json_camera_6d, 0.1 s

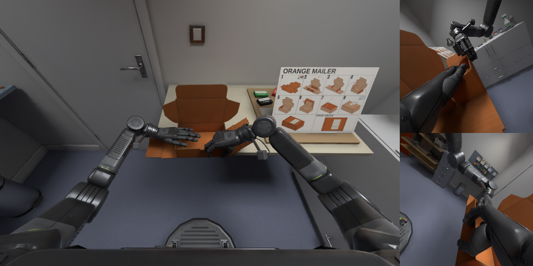R 69 90 588, -21 62 76, -98 -17 -14, 41, tips 15 19 124, 24 75 125, 6 75 125, -10 40 66, -21 39 60. L -89 72 673, 47 65 60, -88 35 32, 29, tips 55 -104 73, 27 -144 97, 4 -154 102, -17 -142 101, -40 -123 85. Base. Camera 1444, 0 -64 -77
{"right": {"position": [0.069, 0.090, 0.588], "rotation": [-0.045, 0.769, -0.638, -0.976, -0.169, -0.135], "gripper": 0.041, "thumb": [0.015, 0.019, 0.124], "index": [0.024, 0.075, 0.125], "middle": [0.006, 0.075, 0.125], "ring": [-0.010, 0.040, 0.066], "little": [-0.021, 0.039, 0.060]}, "left": {"position": [-0.089, 0.072, 0.673], "rotation": [-0.002, 0.676, -0.737, -0.882, 0.345, 0.320], "gripper": 0.029, "thumb": [0.055, -0.104, 0.073], "index": [0.027, -0.144, 0.097], "middle": [0.004, -0.154, 0.102], "ring": [-0.017, -0.142, 0.101], "little": [-0.040, -0.123, 0.085]}, "base": [0.000, 0.000, 0.000]}

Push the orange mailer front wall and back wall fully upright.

{"right": {"position": [0.069, 0.090, 0.588], "rotation": [-0.045, 0.769, -0.637, -0.976, -0.169, -0.135], "gripper": 0.041, "thumb": [0.015, 0.019, 0.124], "index": [0.024, 0.075, 0.125], "middle": [0.006, 0.076, 0.125], "ring": [-0.010, 0.040, 0.066], "little": [-0.021, 0.040, 0.060]}, "left": {"position": [-0.088, 0.075, 0.678], "rotation": [-0.003, 0.709, -0.705, -0.883, 0.329, 0.335], "gripper": 0.031, "thumb": [0.058, -0.103, 0.074], "index": [0.027, -0.143, 0.097], "middle": [0.004, -0.153, 0.102], "ring": [-0.018, -0.145, 0.097], "little": [-0.040, -0.123, 0.085]}, "base": [0.000, 0.000, 0.000]}
